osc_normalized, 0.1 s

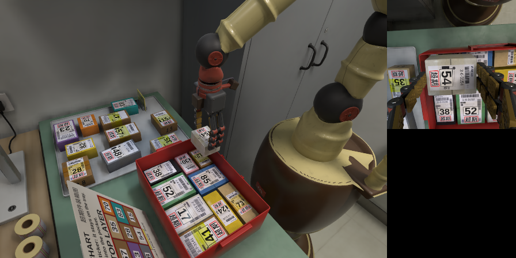R 415 -98 188, -5 -3 -100, -20 98 -1, 84. Base. Camera 657 395 672, -28 -71 -65, -94 33 5

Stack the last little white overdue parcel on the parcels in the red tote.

[-0.022, 0.120, -0.001, -0.001, 0.001, 0.006, -0.17, 0.000, 0.000, 0.000]
